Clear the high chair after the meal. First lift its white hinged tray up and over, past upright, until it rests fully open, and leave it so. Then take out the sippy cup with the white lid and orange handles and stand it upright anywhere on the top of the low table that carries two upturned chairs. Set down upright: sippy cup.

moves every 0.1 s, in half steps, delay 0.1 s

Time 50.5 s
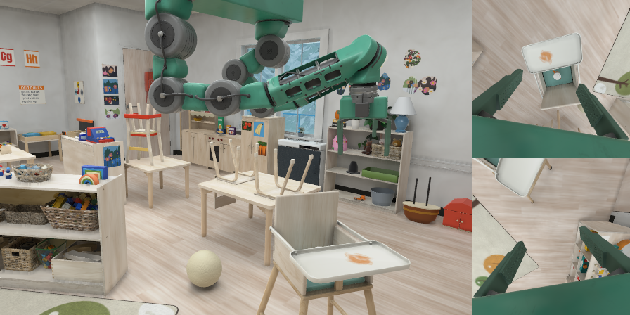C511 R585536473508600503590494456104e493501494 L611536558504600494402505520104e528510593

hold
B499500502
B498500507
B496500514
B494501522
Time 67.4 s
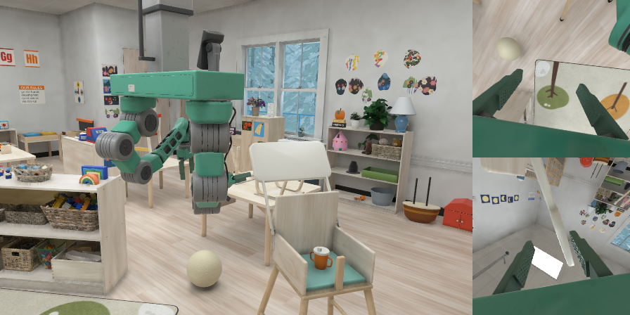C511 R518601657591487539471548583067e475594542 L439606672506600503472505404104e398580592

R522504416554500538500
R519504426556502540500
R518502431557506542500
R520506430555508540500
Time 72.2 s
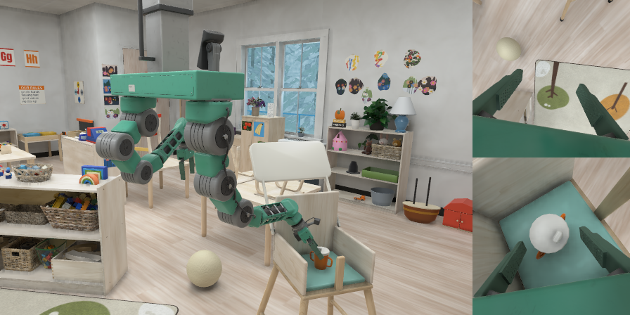C511 R597678607560580500500499400104e501601536 L439606672506600503472505404104e398580592

R521556503502500498460
R512538502502500500460
R506518501
R502504500500500500460
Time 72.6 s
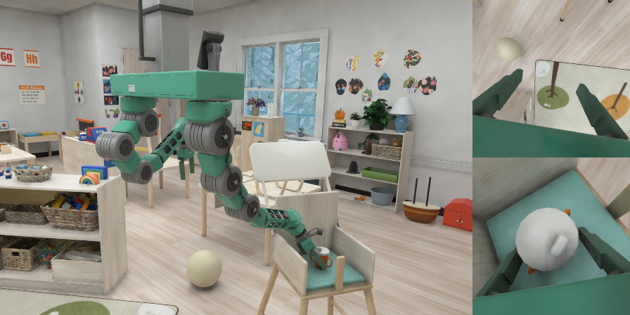C511 R601688607561580500500500400095e507598542 L439606672506600503472505404104e398580592

R498500498500498500460
R498500500500498500460
R500500500500500500460
R502500500500500500460
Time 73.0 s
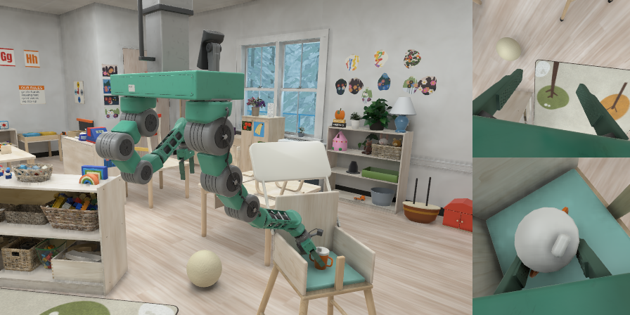C511 R601689607561580501501500400062e507598542 L439606672506600503472505404104e398580592

R500500500500500500490
R500500500500500500490
R500500500500500500490
hold
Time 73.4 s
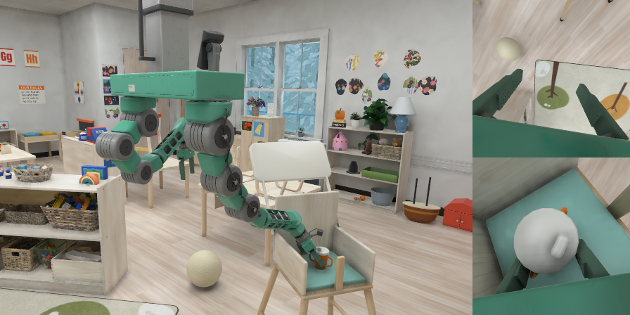C511 R601689607561580501501500400061e507598542 L439606672506600503472505404104e398580592

R500496500
R500478500
R500456500
R500426500
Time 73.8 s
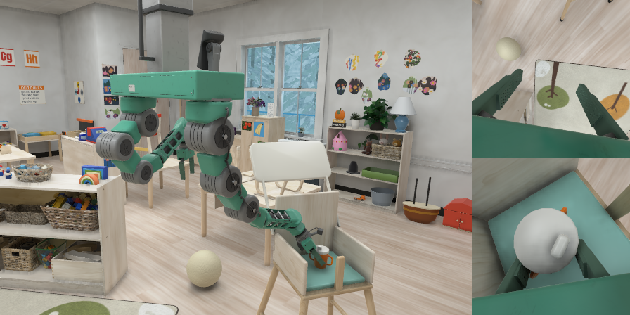C511 R601686607561580501501500400061e506599541 L439606672506600503472505404104e398580592

R500402500
R500384500
R500382500
R494382499
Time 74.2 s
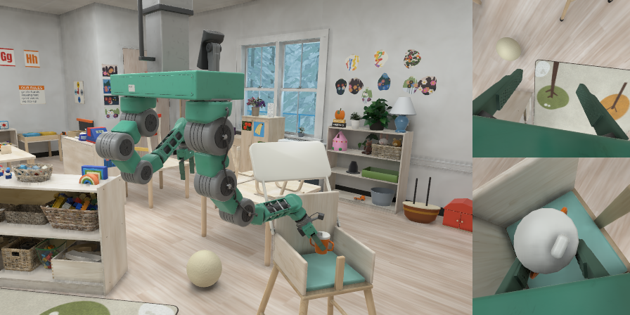C511 R601667607561580501501500400061e502600536 L439606672506600503472505404104e398580592

R481388497498498500500
R450408491498490500500
R419432488500484500500
R394466483500480500500
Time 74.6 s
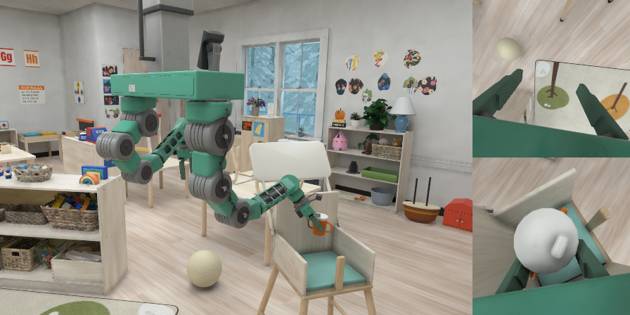C511 R595646606560580504506500400061e498600532 L440606673506600503472505404104e398580592

R386488482498478500500
R384500483498476500500
R384502483500476500500
R384504481500476500500
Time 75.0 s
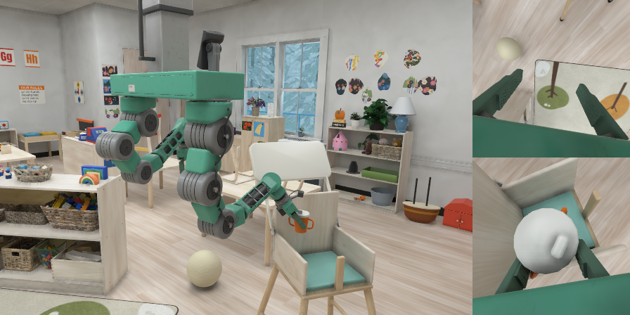C511 R572643603559579513521500402061e485604518 L439606672506600503472505404104e398580592

R382502481500474500500
R380502483500474500500
R380504483500476502500
R382506481498476502500
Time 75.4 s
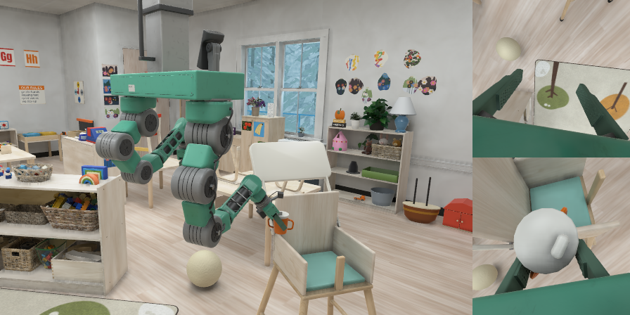C511 R549643599557579523537500407061e475604501 L439606672506600503472505404104e398580592

R380504481498476500500
R382502483500476500500
R388502484500476500500
R409504487500480500500
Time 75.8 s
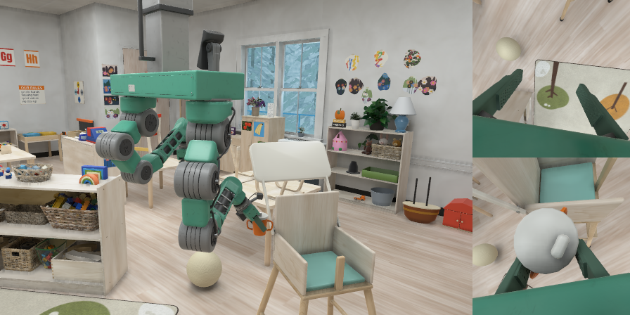C511 R524643595552579532553500415061e475599482 L439606672506600503472505404104e398580592

R432504490500486500500
R465502495500492502500
R486502498
hold
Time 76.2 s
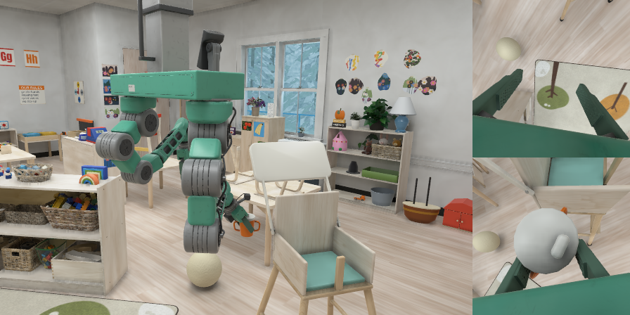C511 R515643593549580535558500419061e477597476 L439606672506600503472505404104e398580592

hold
hold
B501501501
B503502506
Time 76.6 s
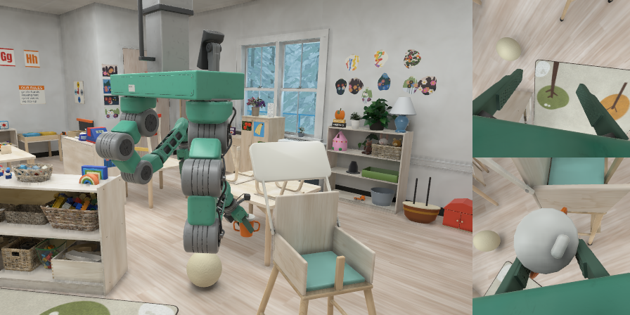C511 R515644593549580535558500419061e477597476 L439606672506600503472505404104e398580592

B506505513
B510507521
B513510528
B516513535
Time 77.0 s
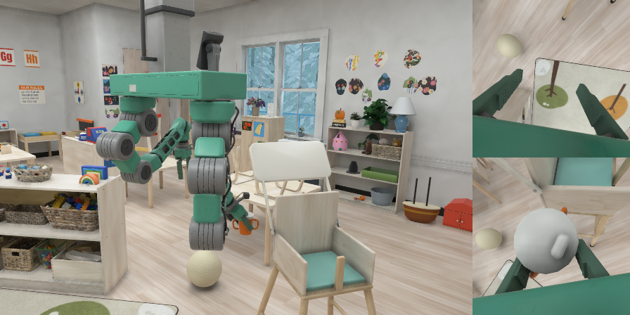C511 R513644600547580537562500422061e481597481 L435606676506600504477505403104e398580593

B519516541
B522518547
B525520553
B527522558
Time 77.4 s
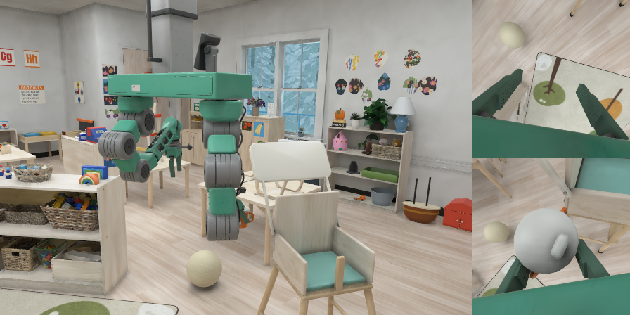C511 R508644620542580543572500430061e491597496 L421606685506600504489505401104e395580598

B529524563
B531526568
B533528572
B534529576
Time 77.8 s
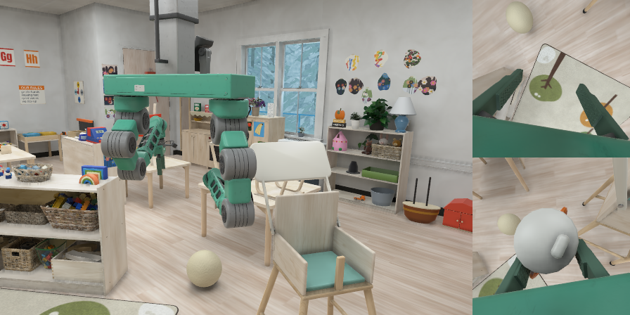C511 R496644649533580551584500446061e502597523 L398606695505600505509505401104e389580605

B535530578
B536532582
B538533583
B538533584
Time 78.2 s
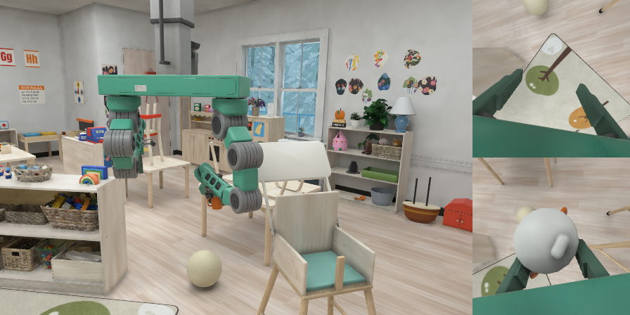C511 R474644680520580557594500467061e510597558 L367606701503600506532505405104e381580611

B539533586
B538534586
B538533584
B538533584
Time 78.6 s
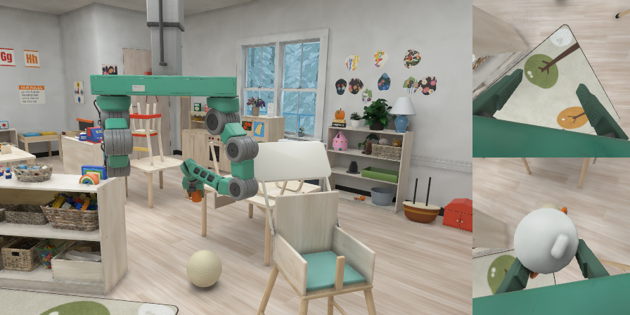C511 R443643706505580560600500492061e508597597 L334606700502600507555505417104e370580616

B536532581
B535531579
B534529577
B533528574
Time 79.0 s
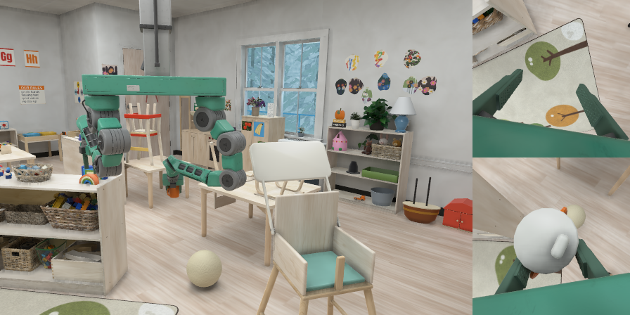C511 R408644722490580559599500516061e498597633 L304606690500600507574505432104e359580618

B532526568
B530524564
B527522559
B524521553
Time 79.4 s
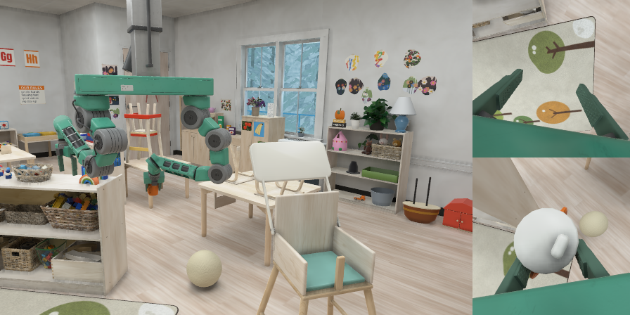C511 R376643730478580556593500536061e482597661 L281606678498600507586505449104e349580617

B522518548
B520516542
B517513535
B513511529
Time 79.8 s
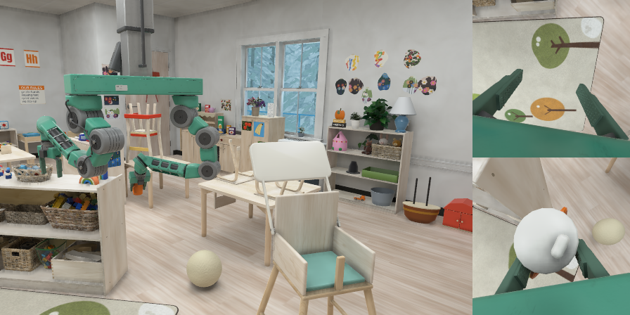C511 R354644731471580553588500548061e467597679 L267606666497600507592505461104e343580616

B510508522
B507505514
B504502507
B501499502
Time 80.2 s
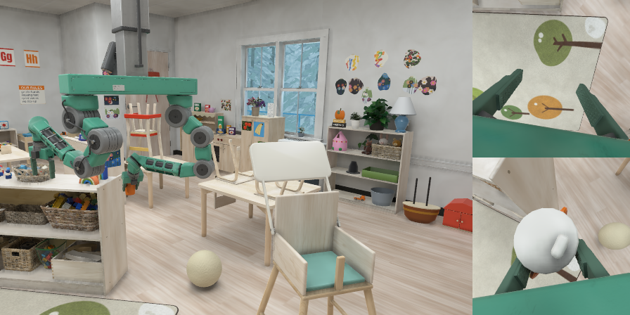C511 R345644730468580551585500553061e460597686 L261606660497600507594505466104e339580614

B500494500
B502487500
B503481500
B504475500
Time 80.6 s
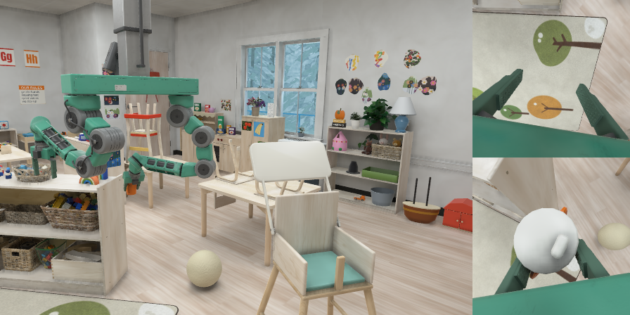C511 R347644732468580551585500553061e461597688 L264606662497600506594505466104e341580616

B505469500
B506463500
B507457499
B508453499
